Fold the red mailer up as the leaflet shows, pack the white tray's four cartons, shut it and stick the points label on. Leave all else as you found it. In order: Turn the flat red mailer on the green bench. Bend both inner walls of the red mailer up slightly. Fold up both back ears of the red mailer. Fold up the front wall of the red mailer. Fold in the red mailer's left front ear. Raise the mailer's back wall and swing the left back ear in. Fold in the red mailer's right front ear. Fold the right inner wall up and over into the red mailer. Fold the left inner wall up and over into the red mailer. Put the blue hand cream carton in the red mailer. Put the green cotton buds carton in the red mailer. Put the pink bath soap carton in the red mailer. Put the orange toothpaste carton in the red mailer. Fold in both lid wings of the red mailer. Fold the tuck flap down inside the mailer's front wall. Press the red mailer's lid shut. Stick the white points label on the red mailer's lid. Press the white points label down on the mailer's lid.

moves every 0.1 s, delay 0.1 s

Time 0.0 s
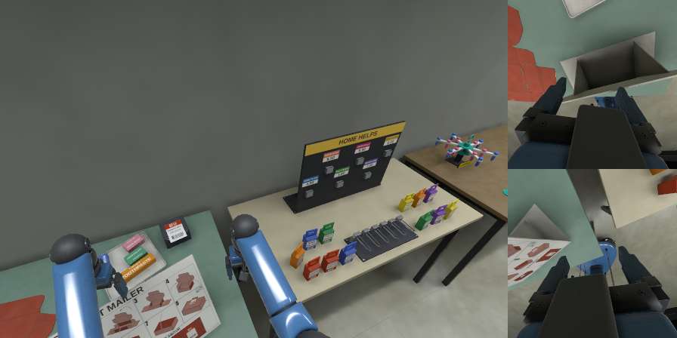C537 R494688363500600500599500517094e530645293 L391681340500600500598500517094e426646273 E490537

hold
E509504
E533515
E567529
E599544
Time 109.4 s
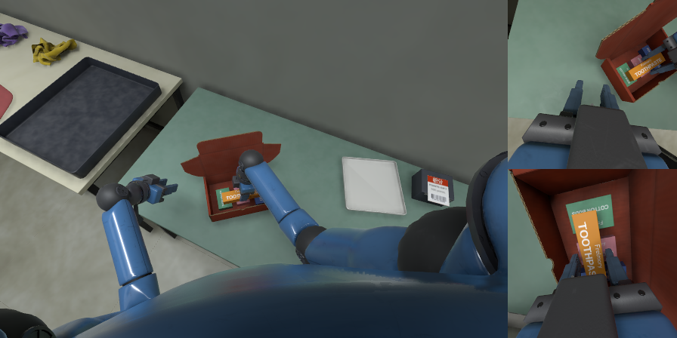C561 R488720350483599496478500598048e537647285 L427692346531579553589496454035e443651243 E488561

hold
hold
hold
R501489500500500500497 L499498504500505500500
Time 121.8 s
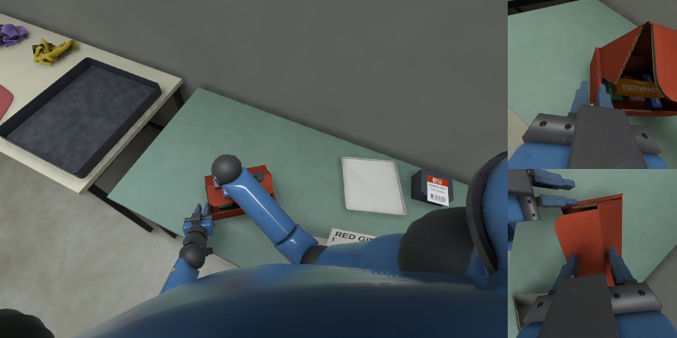C561 R480687341495597523477477594058e539649274 L453713335496552586599491510020e439647215 E488561

R501508507498501500500
R500514511497501500500
R499520514496501499500
R499524512497501499500
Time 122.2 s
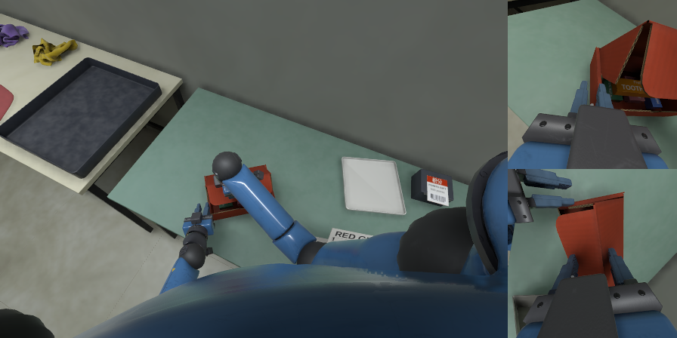C561 R480692344495598519478481596059e538649276 L453713335496551586599491510020e439647216 E488561

R500526508
R501527504
R501526503502500500500
R501523500507500501500
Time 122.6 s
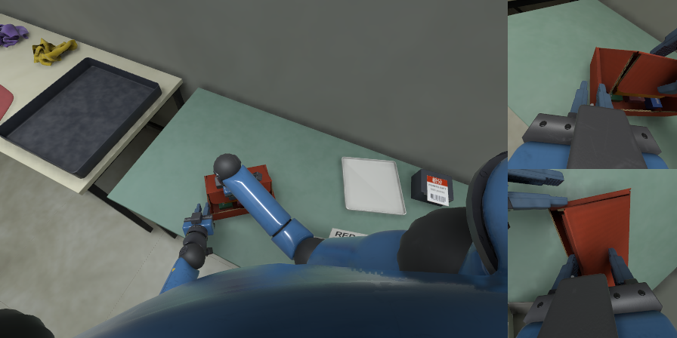C561 R480702347496598517479482596059e536648279 L453713335496552586599491510020e439647216 E488561

R502520496511500502508
R503516491510500502500
R504513486506500502525
R504511485499500500500
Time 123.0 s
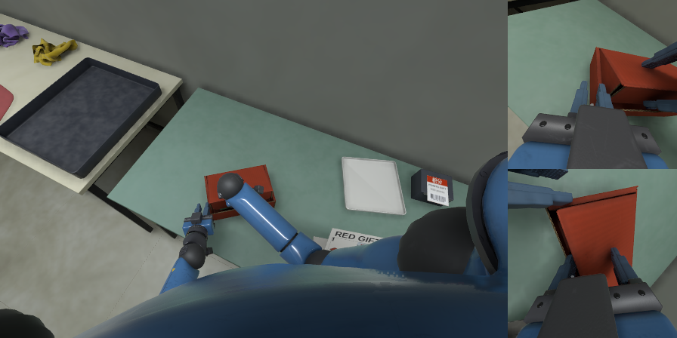C561 R480709343493595531480469593075e541650272 L453713335496552586599491510020e439647216 E488561

R504511486490500498500
R503516487480500495500
R502516491475500494500
R501511495482500496500
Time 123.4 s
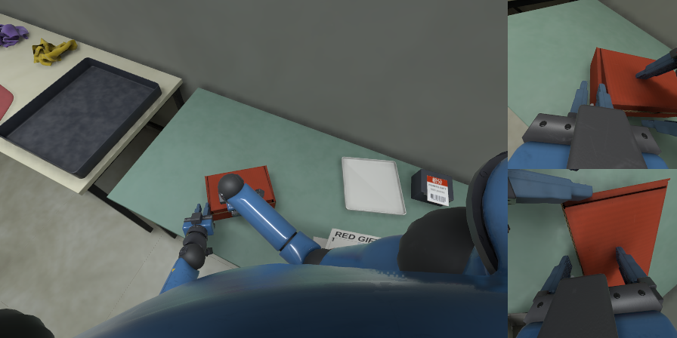C561 R481714338497599513479487597085e541650272 L453713335496552586599491510020e439647215 E488561

R501506498
R502505499
R502505498
hold
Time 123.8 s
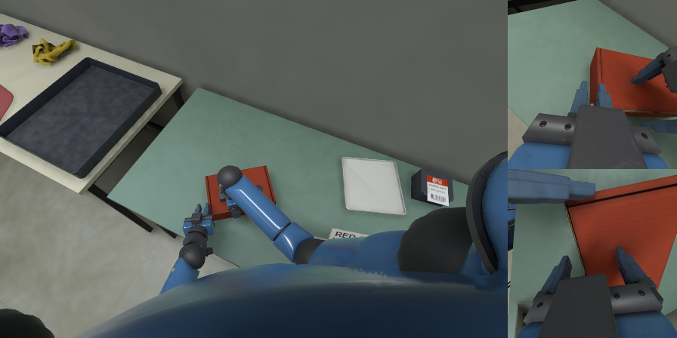C561 R482716337499600503478497598085e536648278 L453713335496552586599491510020e439647215 E488561

hold
R501499500 L499501500
R504492502 L499495500
R516478505501502500500 L500486501
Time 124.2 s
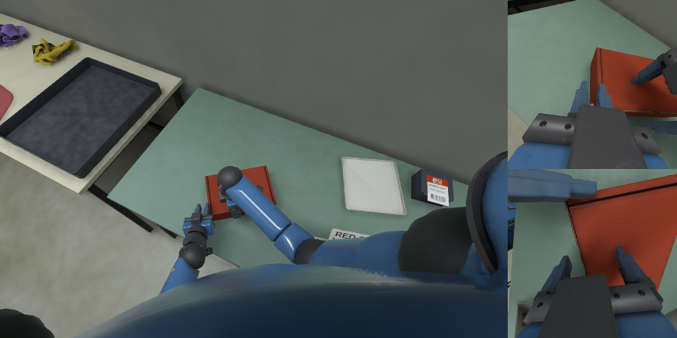C561 R482715337499600503478497598085e537648277 L453712334496552585599491510020e439647215 E488561

R531469506503504501500 L500479501
R548475507504505501500 L501485499
R559486509504505501460
R564494509504504501460
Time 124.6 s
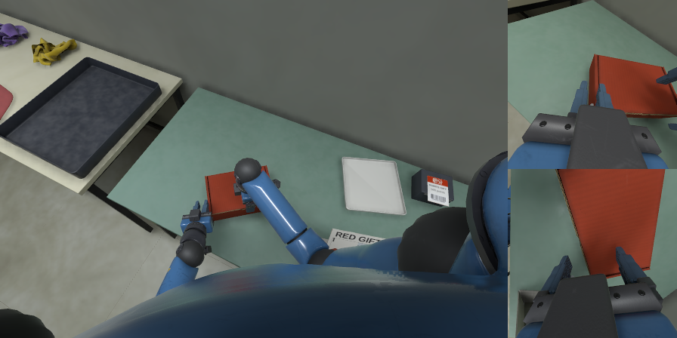C561 R498705340498600507484493598085e544650272 L454706335496553585599492510020e438646213 E488561

R564497509504504500460
R564497509504504499500
R564497509504504499500 L499500500
R564496507504504499500
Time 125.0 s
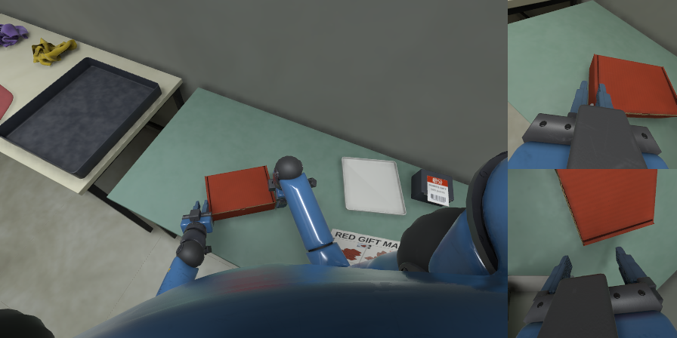C561 R526703343497599512490488599085e551650261 L453706334496553585599492510020e438646212 E488561

R565496506504504499500
R565496505504504499500
R565496504505504498465
R565496503505504498500
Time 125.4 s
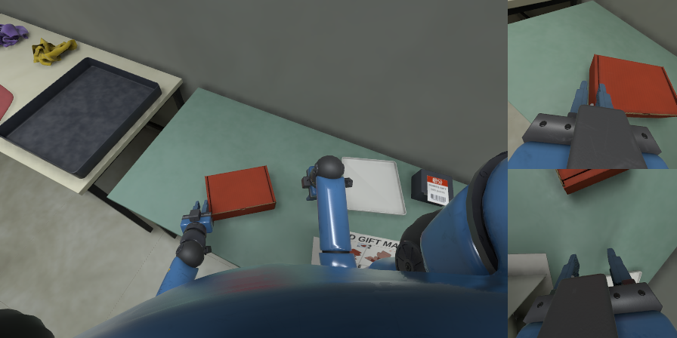C561 R554702346498598517496483598048e550650257 L453706335496553585599492510020e438646213 E488561

R565495502505504499500
R566495502505505499500
R566495500505505499500
R565495498505504500500
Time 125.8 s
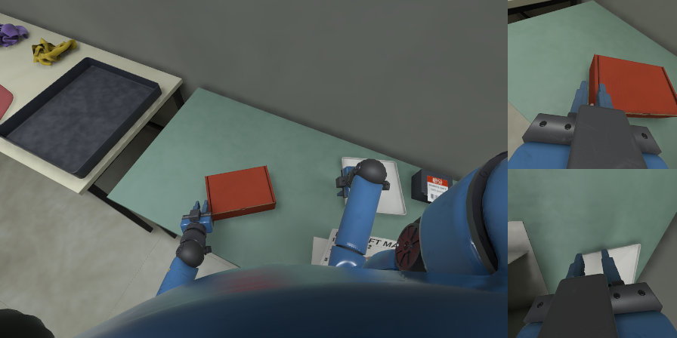C561 R582700347500597524502476597034e549650259 L453706334496553585599492510020e438646212 E488561

R565495497505504500500
R566496497505505499500
R566497496506505499500
R565497495506505499500
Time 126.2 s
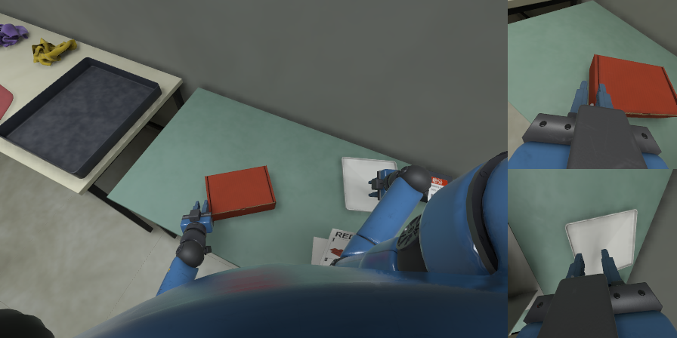C561 R610698345500595532508468594034e554650267 L453706334496553585599492510020e438646212 E488561

R565498494506506498500
R565501493507506498500
R564503493508506498500
R564506493509507497500
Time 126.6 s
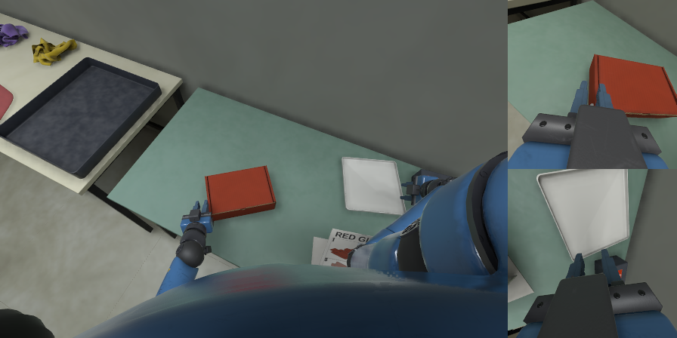C561 R638698343504591541515459590034e567648274 L453706334496553585599492510020e438646212 E488561

R563510492509507496500
R560516491510508496500
R556520491510508496500
R542518492507506496500
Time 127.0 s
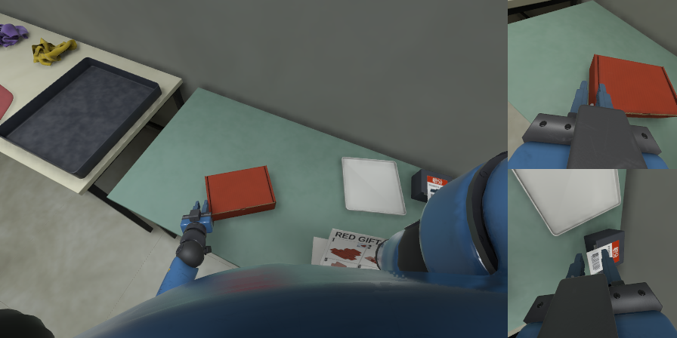C561 R664704339513584553523445581034e582643277 L453706334496553585599492510020e438646212 E488561

R526512495505504497500
R512506498
R504502499
R500500500500501499500
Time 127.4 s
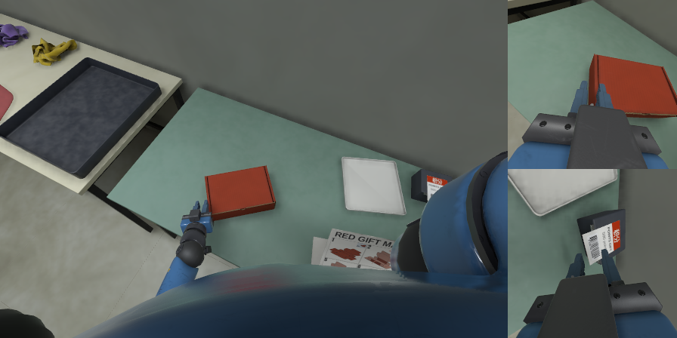C561 R674709337518580558525440576034e592639278 L453706334496553585599492510020e438646212 E488561

hold
hold
R501507502 L500499501
R502515504499499500500
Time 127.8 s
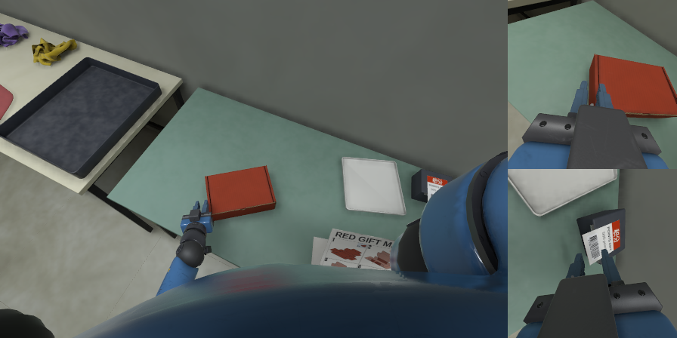C561 R675709337519580557525440576034e591639277 L453706335496553585599492510020e438646212 E488561

R502517507
R503515509
R503510510
R503503511
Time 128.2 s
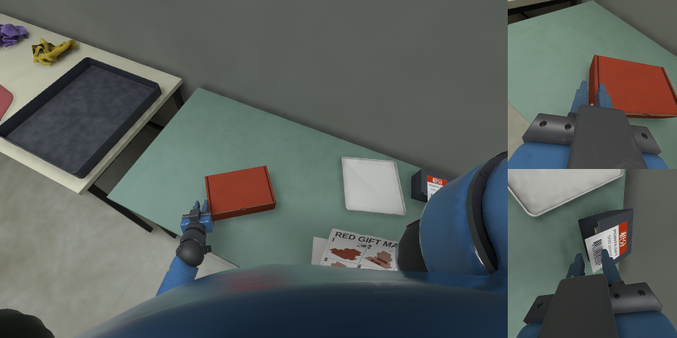C561 R676716341518580557524440576034e597636280 L453706335496553585599492510020e438646212 E488561

R502496508
R501492503500500500466
R501490502
R501490502
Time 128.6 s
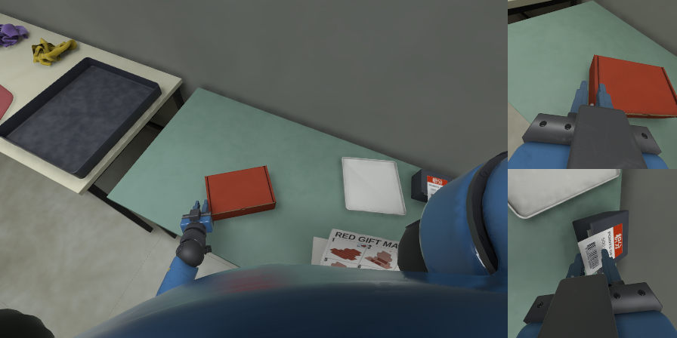C561 R676715343518580557524440576034e599634282 L453706335496553585599492510020e438646212 E488561

R500493501
R500499501
hold
R499504499
